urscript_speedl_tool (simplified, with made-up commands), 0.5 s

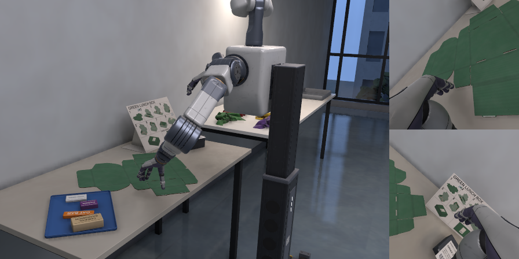R 30 364 2096, -2 100 1, -92 -2 40, 96, tips 15 -12 123, 21 106 124, 4 106 125, -13 107 122, -28 104 102. L -157 660 1539, -4 100 4, 71 5 -70, 96, tips 15 12 123, 21 -106 124, 4 -106 125, -13 -107 122, -28 -104 102. Base. Camera 1509, 1 26 97, 100 -3 0

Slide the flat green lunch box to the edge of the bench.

right: speedl(in_tool([0.127, 0.100, 0.163, -0.02, 0.01, -0.11]), a=5)
right: rq_move(0)
right: set_thumb([0.000, 0.000, 0.000])
right: set_index([0.000, 0.000, 0.000])
right: set_middle([0.000, 0.000, 0.000])
right: set_ring([0.000, 0.000, 0.000])
right: set_little([0.000, 0.000, 0.000])
left: speedl(in_tool([0.000, 0.000, 0.000, 0.00, 0.00, 0.00]), a=5)
left: rq_move(0)
left: set_thumb([0.000, 0.000, 0.000])
left: set_index([0.000, 0.000, 0.000])
left: set_middle([0.000, 0.000, 0.000])
left: set_ring([0.000, 0.000, 0.000])
left: set_little([0.000, 0.000, 0.000])
set_base([0.000, 0.000, 0.000])
